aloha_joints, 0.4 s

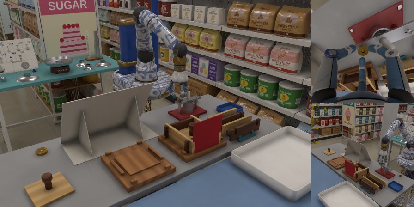R joints 45 32 47 103 -27 57 -24, 508 -68 118, 0 1 -100, 80 60 1, 35, tips 0 -26 147, 22 13 146, -22 13 147. Torso joints 507. Base. Camera 1604 -944 700, -76 50 -41, 55 83 -1
[0.779, 0.563, 0.817, 1.797, -0.468, 0.986, -0.413, 0.25, 0.000, -0.026, 0.147, 0.022, 0.013, 0.146, -0.022, 0.013, 0.147, 0.507, 0.000, 0.000, 0.000]

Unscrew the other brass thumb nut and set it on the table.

[0.627, 0.496, 0.598, 1.796, -0.313, 0.943, 0.421, 0.24, 0.000, -0.026, 0.147, 0.022, 0.013, 0.146, -0.021, 0.013, 0.147, 0.507, 0.000, 0.000, 0.000]
